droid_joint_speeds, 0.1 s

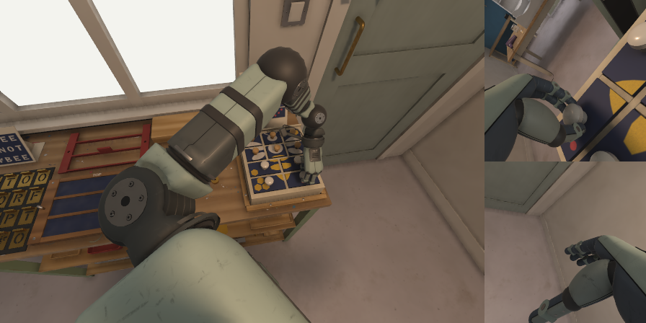R joints 153 -12 -61 123 -57 -9 -17, 430 -357 359, 0 0 -100, 100 0 0, 81, tips 13 -10 103, 18 89 104, 3 90 105, -11 90 102. L joints 107 3 -7 73 -53 -48 -97, 473 143 100, 1 0 -100, 59 81 0, 22, tips 12 -22 104, 20 -56 105, 5 -56 105, -9 -35 52. Torso joints 795. Base. Head 47 58. Camera 102 50 713, 36 38 -85, 73 -69 0

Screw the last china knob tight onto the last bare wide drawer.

[0.00, 0.00, 0.00, 0.00, 0.00, 0.00, 0.00, 0.00, 0.000, 0.000, 0.000, 0.000, 0.000, 0.000, 0.000, 0.000, 0.000, 0.000, 0.000, 0.000, -0.38, -0.25, 0.06, -0.90, -0.42, -1.18, -0.68, 0.92, -0.005, 0.017, 0.006, 0.003, -0.015, 0.002, 0.000, -0.012, 0.000, 0.000, 0.001, -0.017, 0.000, 0.000, 0.000, 0.00, 0.00, 0.00]
